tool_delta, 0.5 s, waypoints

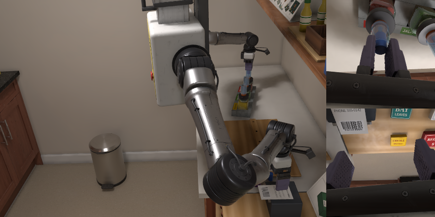R 315 795 895, 0 100 0, 8 0 -100, 94. L 442 829 1898, 0 100 0, -32 0 -95, 18. Base. Camera 1861, -4 49 87, 100 8 0

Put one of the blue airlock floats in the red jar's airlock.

L500500500500500500511 B500500500
